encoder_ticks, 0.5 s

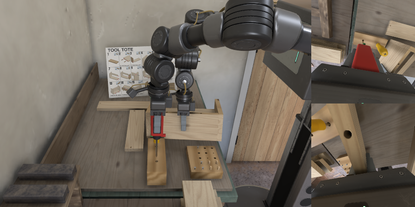R joints 88 -3 -111 80 -59 5 2, 503 48 136, -3 17 -98, -15 -97 -17, 18. L joints 109 16 -127 79 -61 23 -27, 619 205 257, 2 0 -100, 0 -100 0, 42. Torso joints 836. Base. Camera 631 883 741, -1 -86 -51, -100 1 1
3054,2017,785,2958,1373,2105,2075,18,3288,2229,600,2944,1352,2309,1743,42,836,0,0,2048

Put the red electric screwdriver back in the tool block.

3066,1920,703,2886,1335,2126,2013,0,3289,2230,601,2948,1351,2307,1745,32,837,0,0,2048
